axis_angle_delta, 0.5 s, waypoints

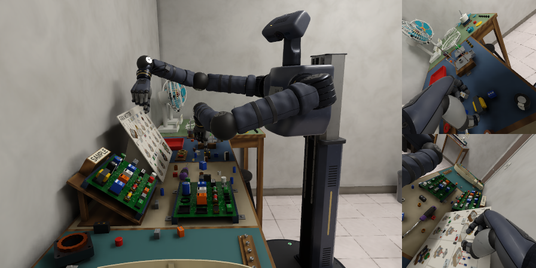R 646 -102 263, 0 0 -100, 17 98 0, 8, tips 15 31 124, 15 63 126, 7 44 74, -10 40 66, -21 39 59. L 382 -200 54, 0 0 -100, 15 99 0, 34, tips 15 -14 124, 15 -80 125, 7 -44 74, -10 -40 66, -21 -40 59. Base. Camera 594 1064 401, -15 -97 -21, -99 16 -3

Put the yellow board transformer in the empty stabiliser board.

right position: 0.0 0.0 0.0; thumb: 0.0 0.0 0.0; index: 0.0 0.0 0.0; middle: 0.0 0.0 0.1; ring: 0.0 0.0 0.1; little: 0.0 0.0 0.0
left position: -0.7 0.4 -0.9; rotation: 0.12 -0.34 -0.93 0.9; gripper: 3.3; thumb: 0.0 -0.1 0.0; index: 0.0 0.1 0.0; middle: 0.0 0.0 0.0; ring: 0.0 0.0 -0.1; little: 0.0 0.0 0.0
